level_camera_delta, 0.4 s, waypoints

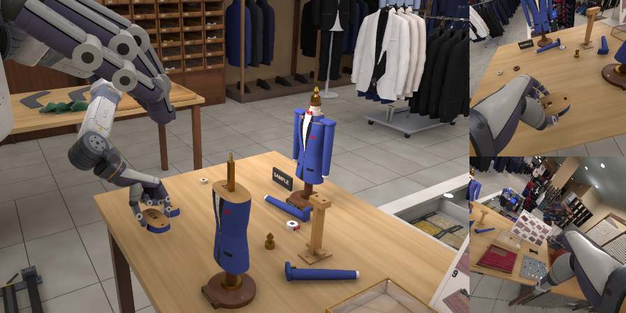R -106 91 238, 32 94 12, 88 -34 33, 96, tips 15 -12 123, 21 106 124, 4 106 125, -13 107 122, -28 104 102. L -196 542 863, 26 90 -34, -79 0 -62, 30, tips 14 -15 124, 16 -76 125, 6 -44 65, -10 -41 57, -21 -40 52. Camera 1458, 0 40 92, 100 0 0

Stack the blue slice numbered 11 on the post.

R501500500t500500500 L563424468500503501486t501479496i501520495m500499498r499499499l500499499
